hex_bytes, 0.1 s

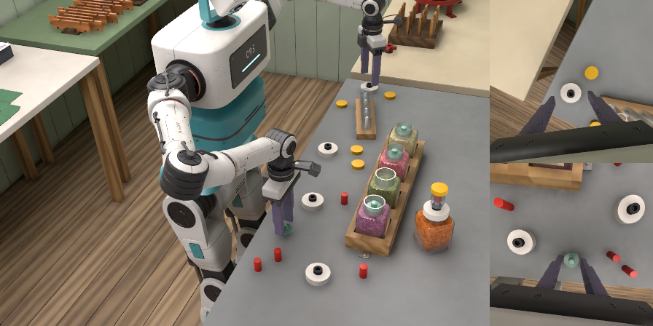R 19 1070 1134, 0 100 0, -45 0 -89, 46. L 353 1036 1815, 0 100 0, 22 0 -97, 82. Base. Camera 1096, -5 61 79, 100 8 0

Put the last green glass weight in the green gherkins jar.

800800800800800800F428008008008008008005C3800800800
